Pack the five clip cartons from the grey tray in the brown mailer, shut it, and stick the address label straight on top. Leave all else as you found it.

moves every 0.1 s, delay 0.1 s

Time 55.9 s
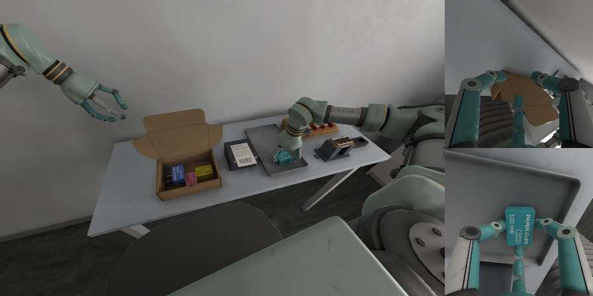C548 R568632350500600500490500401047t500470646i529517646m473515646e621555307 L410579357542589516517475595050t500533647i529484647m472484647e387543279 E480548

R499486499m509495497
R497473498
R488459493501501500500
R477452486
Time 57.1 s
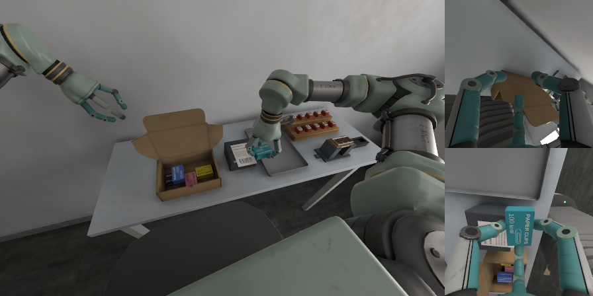C548 R531605336500600500482501402047t500470647i529517646m474515646e600545326 L410579357542589516517475595050t500533647i529484647m472484647e387543279 E480548

R427499488
R427504490500503501500
R428508493500504501500
R428510494500504501500
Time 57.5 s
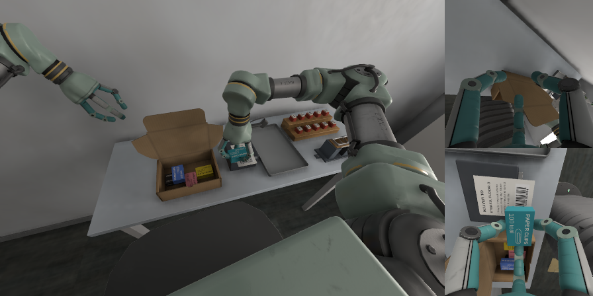C548 R507606333500600500478500402047t500470647i529517646m474515646e577546337 L410579357542589516517475595050t500533647i529484647m472484647e388542279 E480548

R430511495500504501500
R434511495500503500500i490491496m508496497
R446509496
R460506497501502500500
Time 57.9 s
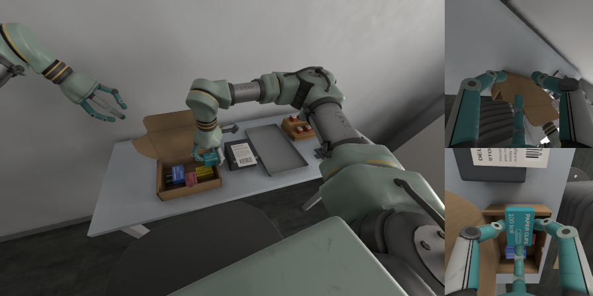C548 R485610332501600500475500403047t500469647i529516646m474515646e555549341 L410579357542589516517475595050t500533647i529484647m472484647e388542278 E480548

R477503498
hold
R498499499500500501500
hold
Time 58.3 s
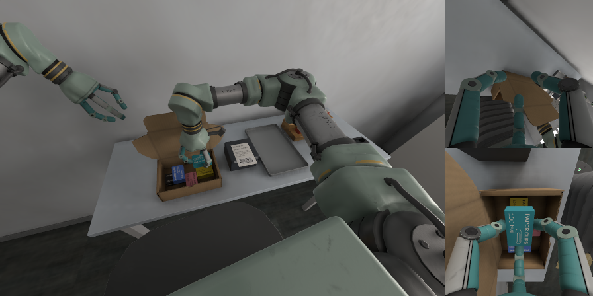C548 R479611331501600500473500404047t500469647i529516646m474516646e549550341 L410578357542589516517475595050t500533647i529484647m472484647e388542278 E480548

hold
hold
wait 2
R503499499
hold
